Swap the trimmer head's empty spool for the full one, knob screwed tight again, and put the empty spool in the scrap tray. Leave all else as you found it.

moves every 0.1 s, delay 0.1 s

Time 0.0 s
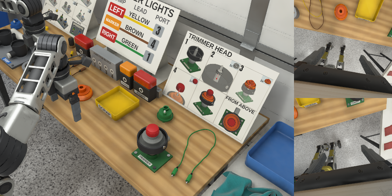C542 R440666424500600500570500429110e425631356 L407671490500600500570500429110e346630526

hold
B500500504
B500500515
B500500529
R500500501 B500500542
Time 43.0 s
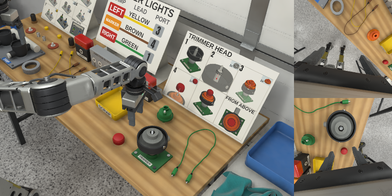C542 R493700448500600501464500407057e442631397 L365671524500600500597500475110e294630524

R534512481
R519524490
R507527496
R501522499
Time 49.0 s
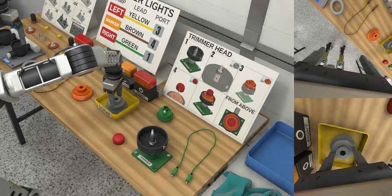C542 R467731507500600500464500407056e451638448 L365671524500600500597500475110e294630524

R485467507
R472475514
R461489519
R456498522
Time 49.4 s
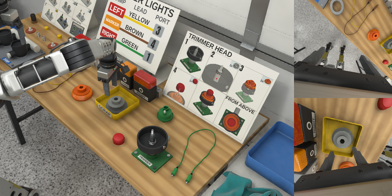C542 R460719511500600501464501407056e449632447 L365671524500600500597500475110e294630524

R455501522
R455501522
R456502521
R461509518
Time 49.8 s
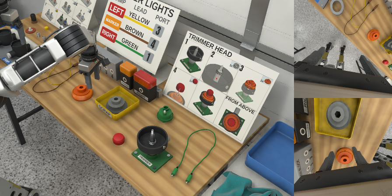C542 R440719520500600500464500407056e443627458 L365671524500600500597500475110e294630524

R469517515
R483519509
R494516503
R499510500
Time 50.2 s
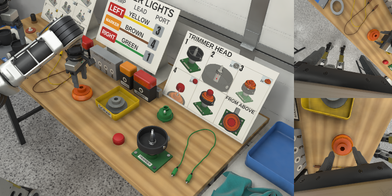C542 R426726527500600500464500407056e437629470 L365671524500600500597500475110e294630524

hold
R501501500
hold
hold
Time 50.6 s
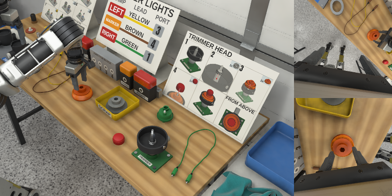C542 R426728527500600500464500407056e437629470 L365671524500600500597500475110e294630524

hold
R500506501e502507502
R500512501
R500515501
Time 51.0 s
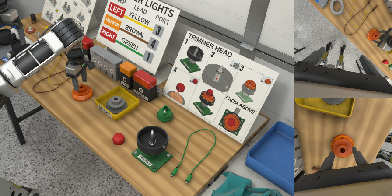C542 R427731527500600500464500407056e438631471 L365671524500600500597500475110e294630524

R500513502
R500507501
hold
R500500500
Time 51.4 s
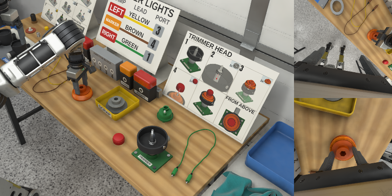C542 R427734527500600500464500407056e438633472 L365671524500600500597500475110e294630524

R500500500500500500460
R500500500500500500460
R500500500500500500460
R500500500500500500490
R500500500500500500490
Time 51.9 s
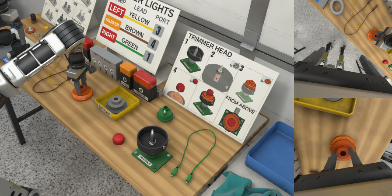C542 R427734527500600500464500407039e438633472 L365671524500600500597500475110e294630524

R500500500500500500490
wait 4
R500490500
R501478499
R505465495
R511458489
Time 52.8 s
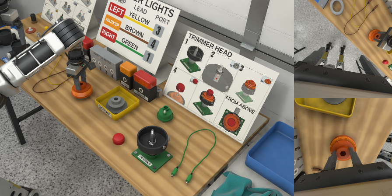C542 R427728527500600500464500407039e438631470 L365671524500600500597500475110e294630524

R519460479
R526466471499500500500
R529470467
R531472466
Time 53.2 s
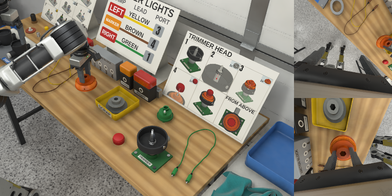C542 R436711517500600501464500407039e443624455 L365671524500600500597500475110e294630524

R531473465
R532474465
R533477464
R534479463
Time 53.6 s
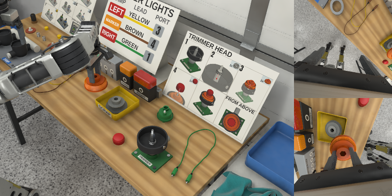C542 R450699502500600501464501407039e448625434 L365671524500600500597500475110e294630524

R535484462499501499500
R535489461e500515464
R535494460499501500500e495505468
R537496459499502500500
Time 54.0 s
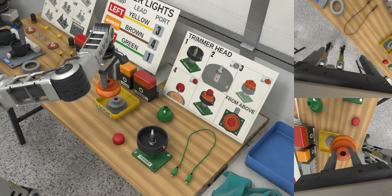C542 R465693485500600501464501407039e450633416 L365671524500600500597500475110e294630524

R538499458
R538500458499502499500
R537500459
R537500459
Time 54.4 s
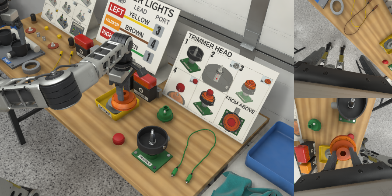C542 R481692467500600500461500408039e446631405 L365671524500600500597500475110e294630524

R537500459500502500500
R536500460
R534500462499501499500
R531502465499501499500
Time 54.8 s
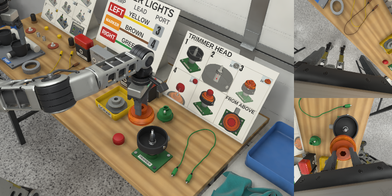C542 R497693450499600501459500409039e444631401 L365671524500600500597500475110e294630524

R521508477
R510512489
R503509497
R501504499
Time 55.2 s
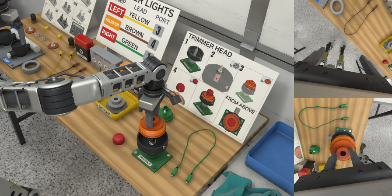C542 R505696441500600500459500409039e445633401 L365671524500600500597500475110e294630524

R500501500
hold
hold
R500501500
R500503500
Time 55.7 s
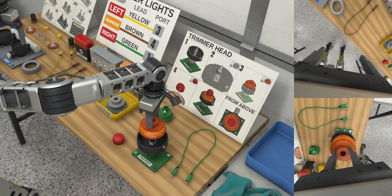C542 R505697441500600500459500409039e445633401 L365671524500600500597500475110e294630524

R500505500
R499505501
R499505501
R500505500
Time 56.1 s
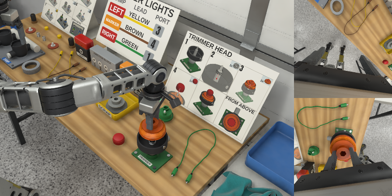C542 R505699441500600500459500409039e445634401 L365671524500600500597500475110e294630524

R500506500
R500506500
R500505500
R500505500
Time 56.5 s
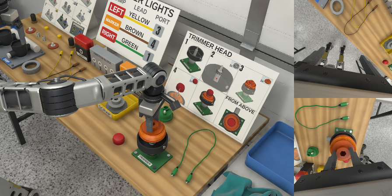C542 R505702441500600500459500409039e446635401 L365671524500600500597500475110e294630524

R500505500
R500505500
R500505500
R500505500
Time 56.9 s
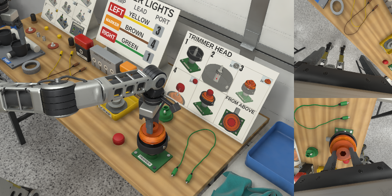C542 R505704441500600500459500409039e446635401 L365671524500600500597500475110e294630524

R500505500
R500505500
R500506500
R500506500
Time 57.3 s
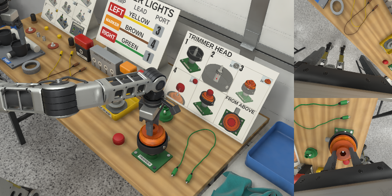C542 R505707441500600500459500409039e446636402 L365671524500600500597500475110e294630524

R499505500
R499505500
R500505500
R500506500
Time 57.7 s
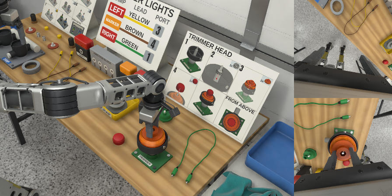C542 R505709441500600500459500409039e447636402 L365671524500600500597500475110e294630524

R500506500
R500505500
R500505500
hold
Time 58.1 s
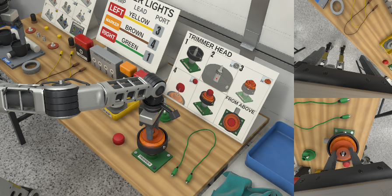C542 R505712441500600500459500409039e447637402 L365671524500600500597500475110e294630524

hold
R500501500500500500516
hold
R500500500
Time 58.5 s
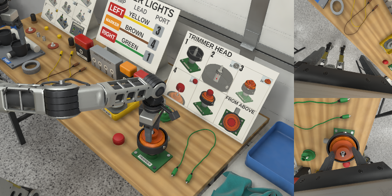C542 R505712441500600500459500409055e447638402 L365671524500600500597500475110e294630524

R500493500
R499484500
R494475503
R487471508500500500503
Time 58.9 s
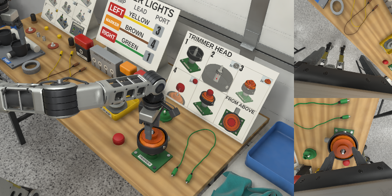C542 R504708441500600500459500409055e447636402 L365671524500600500597500475110e294630524

R475479514
R464494520
R459503524
R459506524500500501504
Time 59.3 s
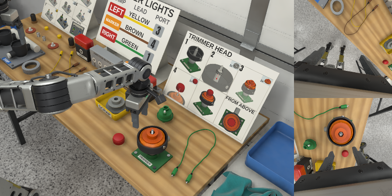C542 R492701448500600500459500409058e443630399 L365671524500600500597500475110e294630524

R461513522
R465523520
R474534515
R484542509
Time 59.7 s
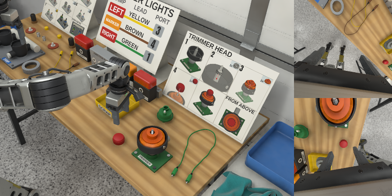C542 R476709458500600500459500409062e442628399 L365671524500600500597500475110e294630524

R492544505
R497542502
R500533500
R500521499
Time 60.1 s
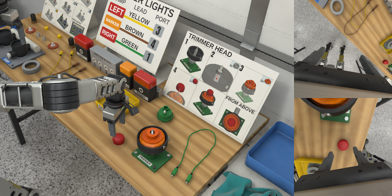C542 R472729459499600500459500409062e447635404 L365671524500600500597500475110e294630524

R500511499
R500504500
hold
R500500500
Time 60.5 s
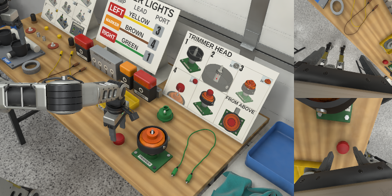C542 R472732459500600500459500409062e448636405 L365671524500600500597500475110e294630524

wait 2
R500505500
R500511500
R500515500
R500516500
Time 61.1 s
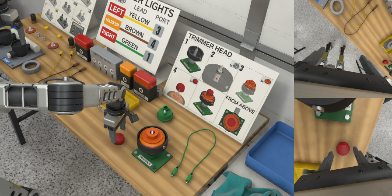C542 R472735459500600500459500409062e448638405 L365671524500600500597500475110e294630524

R500514500
R500511500
R500506500
R500502500
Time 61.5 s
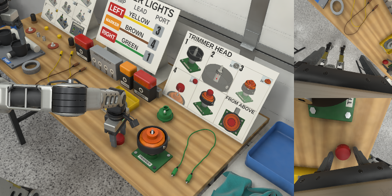C542 R472741459499600500459500409062e450641407 L365671524500600500597500475110e294630524

hold
R500500500500499500460
R500500500500499500460
R500500500500500500460
R500500500500500500490
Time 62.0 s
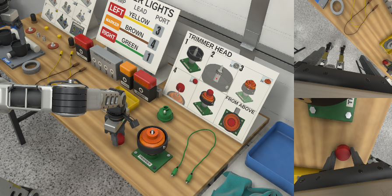C542 R472741459500600500460500409044e450641407 L365671524500600500597500475110e294630524

R500500500500500500490
R500500500500500500490
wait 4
R500491500
R500480500
R500466501
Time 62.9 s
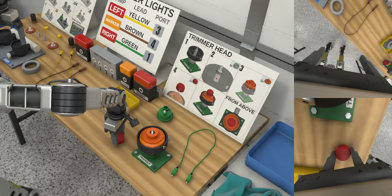C542 R472738459500600500459500409044e450640407 L365671524500600500597500475110e294630524

R500457501e489482486
R500452499500500500500
R502450498500499500500
R508451496500495500500
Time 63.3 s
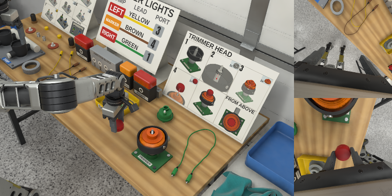C542 R473719459500600500460500409044e445632402 L365671524500600500597500475110e294630524

R516456491500489500500
R527466485500482500500
R536477480499476500500
R542489477499472500500
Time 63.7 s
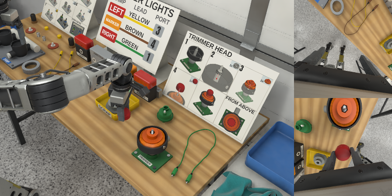C542 R482701454500600500480501402044e441628397 L365671524500600500597500475110e294630524

R544497476500470500500
R542502476500471500500
R537504479500474499500
R524508486499483499500
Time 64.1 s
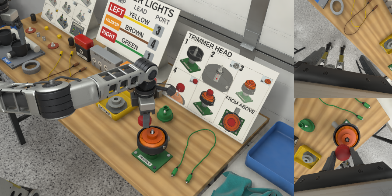C542 R500700444499600501523501403044e444634398 L365671524500600500597500475110e294630524

R511512494499492499500
R503509498
R501504500500499500500
hold
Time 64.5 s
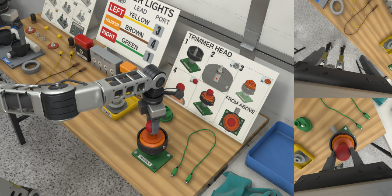C542 R505704441500600500534500406044e446637400 L365671524500600500597500475110e294630524

hold
R500500500
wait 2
R500502500
R500505499
R500506500
